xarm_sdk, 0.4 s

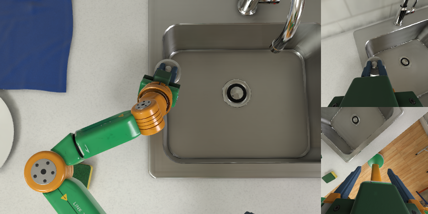R 274 56 1179, 0 0 -100, 0 -100 0, 80. L 406 418 983, 56 31 -77, 47 -88 -1, 19. Camera 235 265 1781, 11 12 -99, 70 -71 -1
right.set_servo_cartesian([273.8, 55.6, 1179.5, 179.9, 0.0, 0.0])
right.set_gripper_position(850)
left.set_servo_cartesian([406.4, 417.9, 982.9, -179.2, -40.0, 27.7])
left.set_gripper_position(204)

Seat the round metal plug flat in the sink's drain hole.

right.set_servo_cartesian([274.0, 55.6, 1179.3, 180.0, 0.1, 0.0])
left.set_servo_cartesian([469.2, 348.9, 947.8, -179.3, -40.8, 20.6])
left.set_gripper_position(4)
